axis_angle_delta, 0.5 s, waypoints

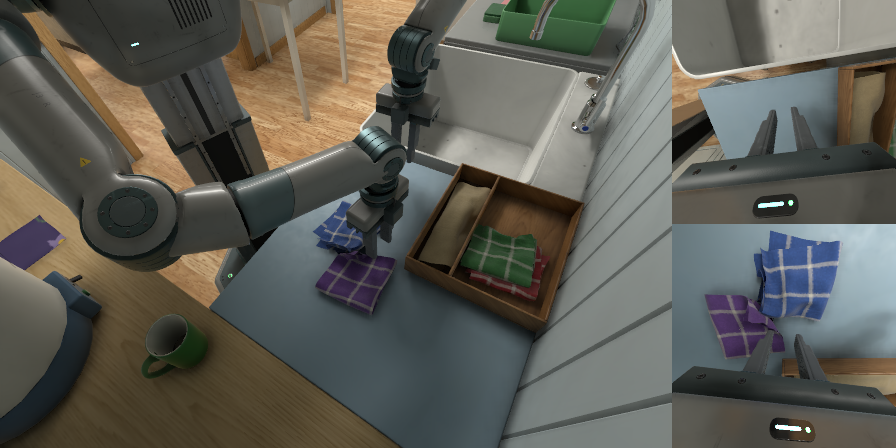R 491 161 47, 0 0 -100, -25 97 0, 40. L 336 359 81, 1 0 -100, 92 39 0, 27. Base. Camera 802 -78 669, -54 25 -81, 55 83 -11

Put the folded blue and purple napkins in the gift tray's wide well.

right position: 0.3 -0.3 2.4; rotation: -0.01 0.01 -1.00 4.0
left position: 0.0 0.0 0.0; rotation: 0.98 0.00 0.20 0.1
base: 0.0 0.0 0.0
